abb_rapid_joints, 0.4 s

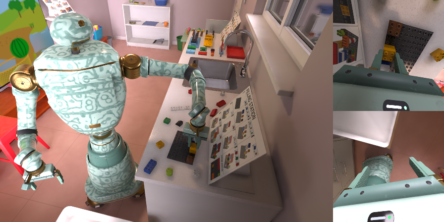R joints 10 21 -15 117 142 149 143, 362 -242 335, 0 0 -100, 0 -100 0, 110. L joints 72 78 -72 100 116 -102 19, 426 467 481, 0 0 -100, -55 -83 0, 31. Torso joints 346. Base. Camera 965 169 1196, -74 21 -64, 27 96 1
T_ROB_R: MoveAbsJ [10.0,20.9,-15.3,117.2,141.7,149.5,143.3], vmax, fine, tool0;
T_ROB_R: g_MoveTo 110.0;
T_ROB_L: MoveAbsJ [72.3,78.3,-72.1,99.6,116.1,-102.3,19.0], vmax, fine, tool0;
T_ROB_L: g_MoveTo 30.6;
Set_torso [345.9];
Set_base [0.0,0.0,0.0];

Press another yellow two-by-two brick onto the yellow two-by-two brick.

T_ROB_R: MoveAbsJ [10.3,20.9,-15.6,117.1,141.6,149.7,143.3], vmax, fine, tool0;
T_ROB_L: MoveAbsJ [70.8,77.9,-72.5,98.9,114.4,-99.9,17.6], vmax, fine, tool0;
T_ROB_L: g_MoveTo 20.7;
Set_base [0.1,-0.1,0.0];
